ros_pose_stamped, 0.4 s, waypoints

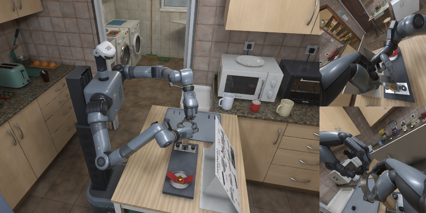R 590 -205 220, 6 95 -31, 100 -6 0, 61, tips 17 8 124, 27 85 125, 6 86 125, -13 42 57. L 589 -199 283, -1 1 -100, -40 92 1, 30, tips 17 -23 123, 26 -70 125, 6 -70 125, -13 -40 65. Base. Camera 551 -1178 1005, -10 82 -56, 99 12 0
right_pose: {position: {x: 0.5903, y: -0.2051, z: 0.2198}, orientation: {x: -0.590, y: -0.554, z: -0.429, w: 0.401}}
right_gripper: {position: 0.0613}
right_thumb: {thumb_x: 0.0166, thumb_y: 0.0075, thumb_z: 0.1240}
right_index: {index_x: 0.0270, index_y: 0.0850, index_z: 0.1247}
right_middle: {middle_x: 0.0056, middle_y: 0.0856, middle_z: 0.1246}
right_ring: {ring_x: -0.0135, ring_y: 0.0420, ring_z: 0.0567}
left_pose: {position: {x: 0.5888, y: -0.1988, z: 0.2827}, orientation: {x: 0.203, y: -0.979, z: -0.005, w: 0.004}}
left_gripper: {position: 0.0304}
left_thumb: {thumb_x: 0.0169, thumb_y: -0.0234, thumb_z: 0.1235}
left_index: {index_x: 0.0256, index_y: -0.0703, index_z: 0.1248}
left_middle: {middle_x: 0.0056, middle_y: -0.0704, middle_z: 0.1247}
left_ring: {ring_x: -0.0132, ring_y: -0.0404, ring_z: 0.0646}
base: {forward: 0.0000, left: 0.0000, turn_left: 0.000}

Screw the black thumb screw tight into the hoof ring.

right_pose: {position: {x: 0.5899, y: -0.2053, z: 0.2197}, orientation: {x: -0.590, y: -0.554, z: -0.428, w: 0.401}}
right_gripper: {position: 0.0465}
right_thumb: {thumb_x: 0.0194, thumb_y: 0.0417, thumb_z: 0.1181}
right_index: {index_x: 0.0260, index_y: 0.0667, index_z: 0.1228}
right_middle: {middle_x: 0.0056, middle_y: 0.0684, middle_z: 0.1213}
right_ring: {ring_x: -0.0133, ring_y: 0.0417, ring_z: 0.0569}
left_pose: {position: {x: 0.5896, y: -0.2009, z: 0.2836}, orientation: {x: 0.570, y: -0.822, z: -0.005, w: 0.003}}
left_gripper: {position: 0.0320}
left_thumb: {thumb_x: 0.0170, thumb_y: -0.0234, thumb_z: 0.1235}
left_index: {index_x: 0.0256, index_y: -0.0708, index_z: 0.1247}
left_middle: {middle_x: 0.0056, middle_y: -0.0702, middle_z: 0.1247}
left_ring: {ring_x: -0.0131, ring_y: -0.0404, ring_z: 0.0666}
